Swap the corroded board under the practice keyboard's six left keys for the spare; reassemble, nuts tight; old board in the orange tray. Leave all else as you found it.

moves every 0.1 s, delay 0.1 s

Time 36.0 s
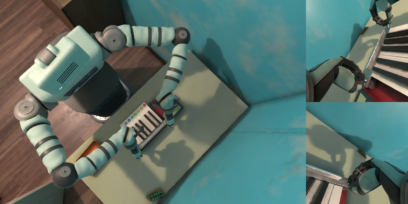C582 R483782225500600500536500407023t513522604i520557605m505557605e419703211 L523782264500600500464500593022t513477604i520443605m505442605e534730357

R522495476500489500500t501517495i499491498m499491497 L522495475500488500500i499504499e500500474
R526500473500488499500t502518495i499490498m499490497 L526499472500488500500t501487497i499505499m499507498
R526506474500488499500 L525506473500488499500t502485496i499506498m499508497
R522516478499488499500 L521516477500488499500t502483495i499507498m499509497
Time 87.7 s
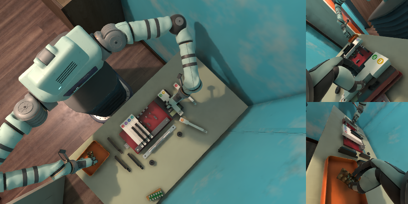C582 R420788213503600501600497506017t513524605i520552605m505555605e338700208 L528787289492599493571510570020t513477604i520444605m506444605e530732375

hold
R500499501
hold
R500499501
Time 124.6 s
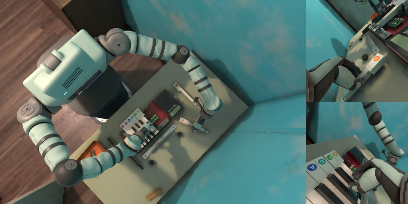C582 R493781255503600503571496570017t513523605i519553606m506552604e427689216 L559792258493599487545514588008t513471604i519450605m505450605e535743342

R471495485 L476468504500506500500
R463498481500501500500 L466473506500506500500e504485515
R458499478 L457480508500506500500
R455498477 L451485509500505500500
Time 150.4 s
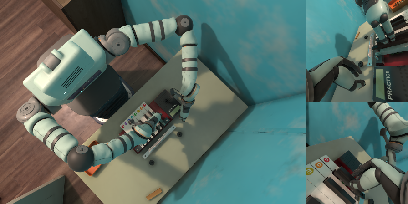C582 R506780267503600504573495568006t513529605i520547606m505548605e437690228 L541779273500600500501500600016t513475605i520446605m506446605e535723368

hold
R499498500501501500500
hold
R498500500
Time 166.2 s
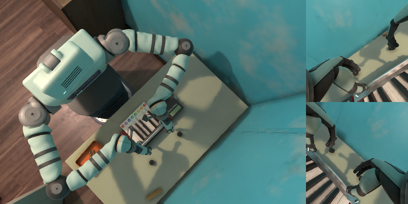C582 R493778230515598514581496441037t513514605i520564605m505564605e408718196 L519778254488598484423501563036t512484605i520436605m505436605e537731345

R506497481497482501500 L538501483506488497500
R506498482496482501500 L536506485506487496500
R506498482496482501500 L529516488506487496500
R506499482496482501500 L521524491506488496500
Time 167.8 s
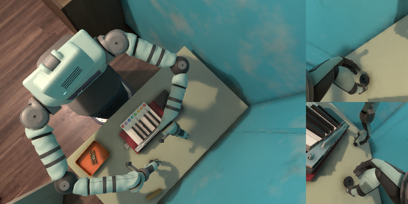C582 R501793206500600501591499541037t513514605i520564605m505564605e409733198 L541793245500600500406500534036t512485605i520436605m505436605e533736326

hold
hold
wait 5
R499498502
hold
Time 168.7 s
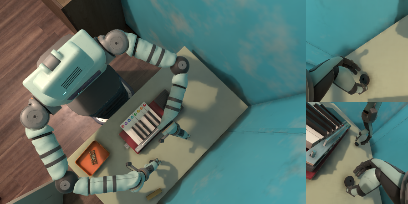C582 R501793206500600500591500541037t513514605i520564605m505564605e409733198 L541793245500600500406500534036t512485605i520436605m505436605e533736326

hold
hold
R499501502 L500501501
R500504502 L500505501
R500507502 L499507501
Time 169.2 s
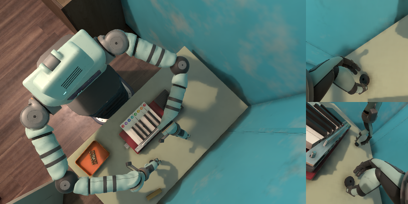C582 R501794207500600500591500541037t513514605i520564605m505564605e410733198 L541794245500600500406500534036t512485605i520436605m505436605e533737326

R499508501 L499508501
R499506501 L499507501
R499504501 L499504500
R499502501 L499501500
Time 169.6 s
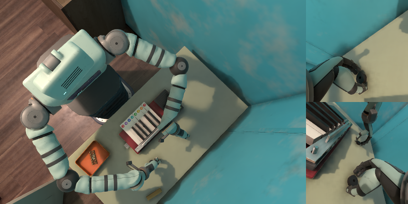C582 R502797207500600500591500541037t513514605i520564605m505564605e410736199 L541798245500600500406500533036t512485605i520436605m505436605e532739326

hold
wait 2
Rt500506500i500494500m500494500 Lt500494500i500506500m500505500
Rt500511500i500488500m500489500 Lt500489500i500511500m500511500
Rt500504499i500498499m500498499 Lt500498500i500501500m500501500
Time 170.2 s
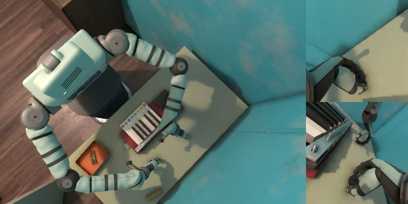C582 R502798207500600500591500541032t513517605i520561606m505561605e410736199 L541798245500600500406500534031t512482605i520439605m505438605e532739326

Rt500509498i499496499m500496499 Lt501493498i499502499m500502499
Rt501513497i499496499m500494498 Lt501489497i499504499m500503499
Rt501513497i499494499m499492498 Lt501487496i499506498m500506498
R499495501i499494498m499492497e504496501 L499495501t501489497
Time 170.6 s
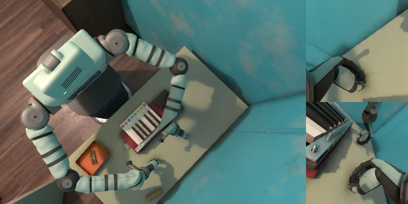C582 R502798207500600500591500541023t513522604i520557605m506558605e410736199 L541798245500600500406500534024t513477604i520441605m505441605e532739326

R499488501500501500500t501512497i499494498m500491497 L499489501t501489497i499507498m500506498
R497479502500504500500 L498478502i499507499
R495468504500508500500m500492498 L496468505500499500500
R490464509500511500500 L490464511500498500500e505479505
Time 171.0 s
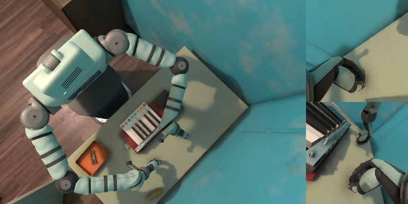C582 R501794207500600500592500539022t513522604i520556605m506557605e409732198 L540794245500600500406500534022t513477604i520442605m505441605e533737326

R483467516500511500500 L483467517500498500500
R477475523500511500500 L477476523500498500500
R472487528501511501500 L473488528500498500500
R472496527501511501500 L473496528501498500500
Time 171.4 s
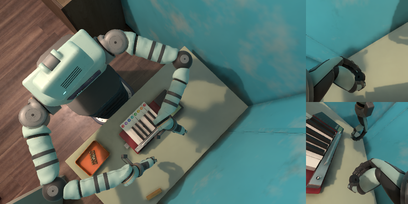C582 R493780215501600500598499521022t513522604i520556605m505557605e400715194 L532780253500600499405501531022t513477604i520442605m505441605e536727332

R475500523500511501500 L477500525501498501500
R481502518500510500500 L482503519501498501500
R488504513501510500500 L487505513
R493504508501508500500 L492504507500499500500
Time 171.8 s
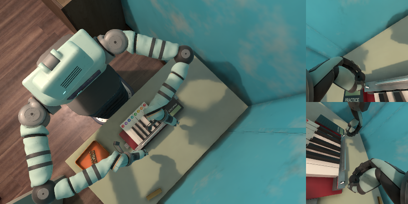C582 R484781223500600500600500507022t513522604i520556605m505557605e396714193 L524781262500600499404500528022t513477604i520442605m505441605e536726335

R496502504 L496502504500499500500
R498500502500501501500
Rt500513496i500495499
R499499501
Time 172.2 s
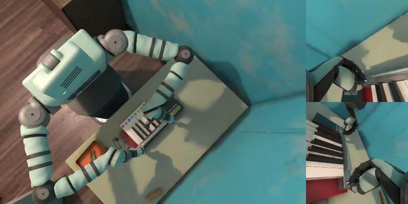C582 R483782225500600500600500499022t513522604i520556605m505557605e396715193 L522782264500600500404500527022t513477604i520442605m505441605e536727335

hold
hold
hold
R499500502 L498499501
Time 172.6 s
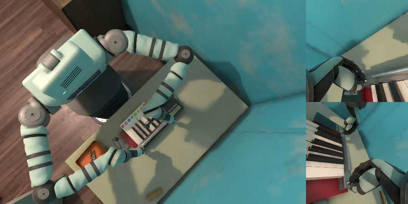C582 R483782225500600500600500499021t513522604i520555605m505557606e396715193 L522782264500600500404500527022t513477604i520442605m505441605e536727335

R498501503 L498500501
R498502502 L498500500
R498501501 L499501500
R499500500
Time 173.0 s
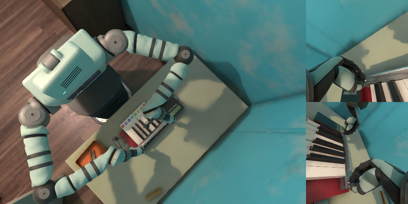C582 R482783226500600500600500499021t513523604i520555605m505557606e396716193 L522783264500600500404500527022t513477604i520442605m505441605e536727335

R500500501 L500500501
R500501502
R499500502 L499500502
R498500501 L498500501
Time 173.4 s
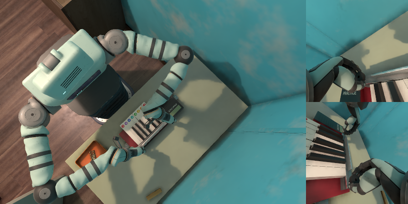C582 R482784226500600500600500499021t512522604i520555605m505557606e397716193 L522784264500600500404500527022t513477604i520442605m505441605e536727335

R499501500 L499500500
hold
hold
hold
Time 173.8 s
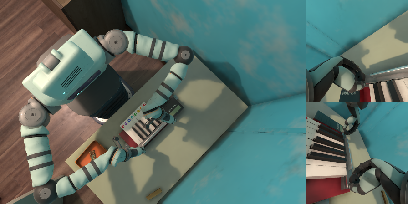C582 R482785226500600500600500499021t512522604i520555605m505557606e397717193 L522784264500600500404500527022t513477604i520442605m505441605e536728335

R499500501 L499501501
R499501501 L499503501
R499502501 L499502501
R499501501500503500500e503500500 L499501500500502500500
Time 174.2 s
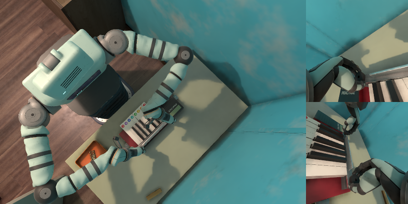C582 R482785226500600500600500499021t512523604i520555605m505557606e397717193 L522785264500600500404500527022t513477604i520442605m505441605e536729335

R499500501500515500500e506501501 L499500500500515500500
R499499501500529500500 L499499501500530500500
R500499501500541500500t502512497m500491496 L499498502500541500500
R500499501500548500500 L499498501500547500500e502496539
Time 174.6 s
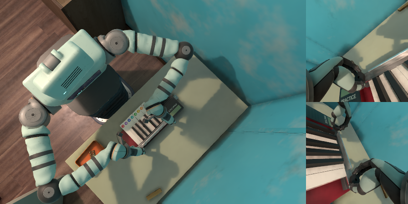C582 R482786226500600501595501469021t512523604i520555605m505558606e399718194 L522786264500600500416500555023t512477604i520442605m505442604e537731341

R500498501499551500500 L499498501499550500500
R500498501499550500500e544490521 L500498501499550500500
R500498501499544500500 L499498501500545500500
R500498501499537501500 L499498501500536501500
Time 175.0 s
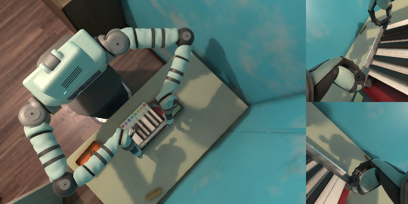C582 R483786226500600500543500410021t512523604i520555605m506557605e418715202 L522786265501600500483500598023t513477604i520442605m505442604e537726357

R499498501500522501500 L499498500499521501500t500489497
R498498501500508500500
hold
hold
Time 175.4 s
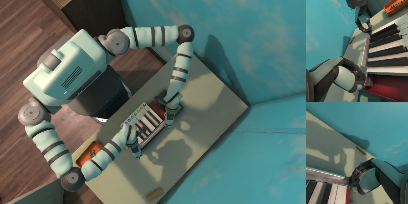C582 R483786226500600500524500403021t512523604i520555605m506558605e423713205 L522786265500600499501501600023t513477604i520442605m505442604e537725358

Rt502509498i499496499m499493498 Lt499491498i500505499m500504499
Rt501503500i500499500m500498500 Lt500497500i500502500m500501500
Rt500499500i500501500m500501500 Lt500501500i500499500m500499500
Rt500499500i500501500 Lt500501500i500499500m500499500
Rt500498500i500502500m500501500 Lt500502500i500498500m500498500
Rt500497500i500502500m500502500 Lt500502500i500497500m500498500
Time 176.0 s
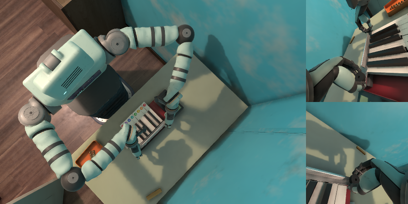C582 R483786226500600500525500403025t512521604i521557605m506560605e423713206 L522786265500600500501500600026t513479604i520441605m505440605e537725359

Rt500494500i500506500m500505500 Lt500504500i500496500m500496500
Rm500506499 Lt500504500
Rm500503500 Lt500504500m500498500
Rt501498500i499502500
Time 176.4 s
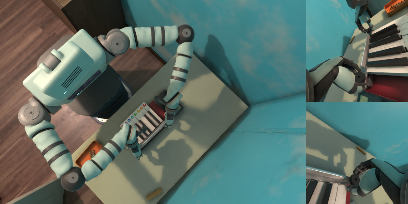C582 R483786226500600500525500403036t512516604i521563605m506565605e423713206 L522786265500600500501500600034t513484604i520437605m505436605e537725358

R499499500501500500500m500499500 L499499499501500500500
R499500497507500502500 L499500496508500500500
R500502493513499503500 L500501493514500499500t500501500
R504502491513495503500 L503501491514496500500
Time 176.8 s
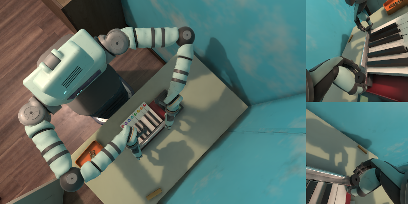C582 R483786225498600507525508403037t513515604i520564605m506564605e422714205 L523786264499600507501493600035t513485604i520436605m505436605e537725356

R509501492510491503500 L507500491511491500500
R510500494506489502500 L509499491506488500500
R509499493502488500500 L508498490502488500500
R507498491500488499500t501504500 L504498489500489499500t500494500
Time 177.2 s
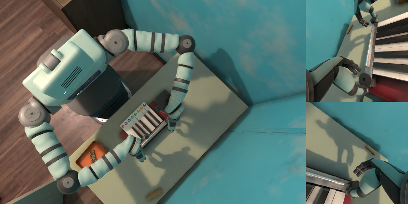C582 R487787223492598520537521410041t512510605i520564605m506564605e418719201 L526787261497598521488479597042t512491605i520436605m505436605e538724346

R503499488499489499500t500506500 L501498488499489499500t501491500
R499499488500489499500t498508500 L496498488499488500500t503490500
R495499490500488500500 L493498490500488500500t506489500
R491499493500488500500t491508499 L489498495500488499500t510490500
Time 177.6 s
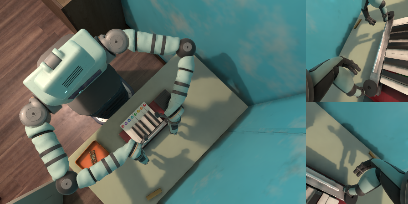C582 R489787219489598518552521417041t522511605i520564605m506564605e415721200 L527787257493598520471479594038t504487604i520436605m505436605e537724341

R488499496500488499500t489508499 L487498500500488499500t513494500
R486500500499488500500t484504499 L487499504500488500500t515500501
R485501506499488500500t482496500 L488499509499488500500t512507502
R489501512500487500500t485490501 L493499513499488500500t507509502
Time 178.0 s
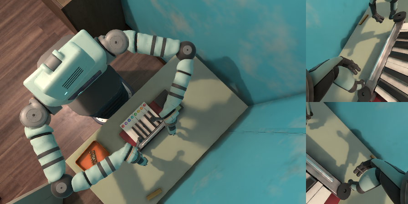C582 R486787217486598516565521427023t515528602i520564605m506564605e410722197 L523787256490598519456479587026t515475603i520436605m505436605e537723339

R494500516500487500500t491486502 L498499515500488500500t503510501
R499499516500488500500t497487501 L503499514500488500500t496506500
R502499513500489500500t501491501 L506499511500488500500t493503500
R505499510500489500500t504494501 L508499508500489500500
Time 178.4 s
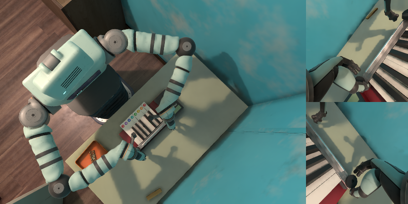C582 R484787223484598513577521440037t503514603i520564605m506564605e408723196 L523787262487598516441479578036t519485604i520436605m505436605e538722342

R508499508500488500500t507500501 L510499505500489500500t493500500
R511498505500489500500t507503500 L512499502500489500500t494498500
R512498502500489499500t507505500 L513498499500489500500t494496500e499496494
R511499498500489499500t504507500 L511498495500489499500t496493499
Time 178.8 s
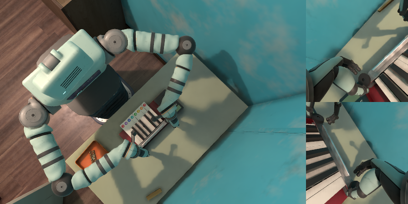C582 R488787226482598510588521456043t512509604i520564605m506564605e410725198 L528787264484598514427479565042t511491605i520436605m505436605e538720343

R510499494500489500500t502508500 L509498492500488499500t499492499
R506500492500489500500t499510499 L505499490500488500500t502491499
R502500490500488500500t496509499 L500499490500489500500t506492500
R497499490500488500500t493507499 L494498491500489500500t508493500
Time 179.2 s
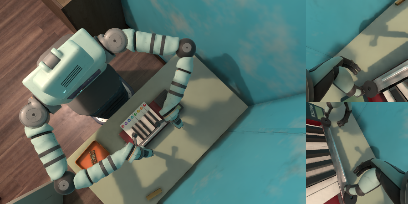C582 R492787224480598506594521472035t520517604i520564605m506564605e411727198 L531788261482598511417479551034t504484603i520436605m505436605e537720338

R492499491500488499500t491503500 L490498493500488500500t510496501
R488499495500488499500t490498500 L487498497500488500500t511502501
R485500499500489500500t491493501 L485498502500488499500t510507502
R484500503500489500500t494488502 L485499507500489499500t507511502
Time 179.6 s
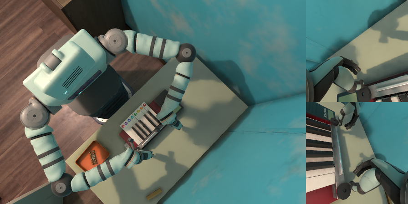C582 R490787222480598503597521487024t512527602i520564605m506564605e408727197 L529787259480598508410479538024t514473602i520436605m505436605e536719334

R485499508500489500500t498485502 L487499510500490500500t503513502
R489499511500493500500t502486502 L492499512500493500500t498513502
R493499512t505490501 L497498512t496510501
R499499512t505495501 L501499511t495502500
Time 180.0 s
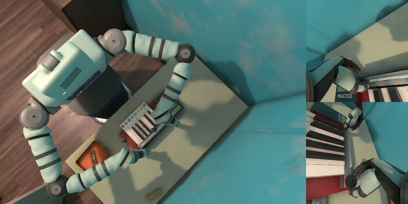C582 R485788224479598501598521499039t508512604i520564605m506564605e404728195 L524787263480598505406480526037t519487605i520436605m505436605e536718334

R504499510t504502500 L506499509t495498500
R507499508t502504500 L509499505
R509499505t502505499 L512498502t497496499
R512498502t502507499 L513498499t497493499
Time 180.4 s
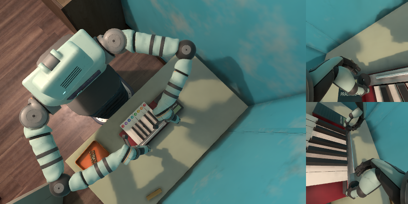C582 R487788228479598501598521499044t512508605i519564605m506564605e406728196 L527788265480598505406479526043t514492605i520436605m505436605e537717337

R513498497t501509499i501500500 L512499494t499490499
R511499493t498511499 L509499490t502487499
R506499488t495511499 L504498487t507487500
R500499486t492510499 L497498486t510488500
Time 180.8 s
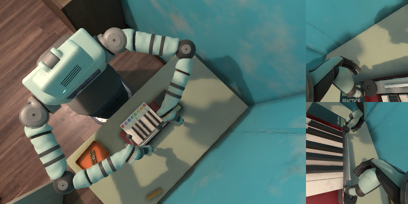C582 R492787227479598501598521499037t521515604i520564605m506564605e410729198 L532788263480598505406479526036t503485603i520436605m505436605e537718336

R494500485t489506500 L491499487t513493500
R489500488t488500500 L486499491t514499501
R485500493t490495501 L484499497t511505502
R484500499t494490501 L484499503t507508502
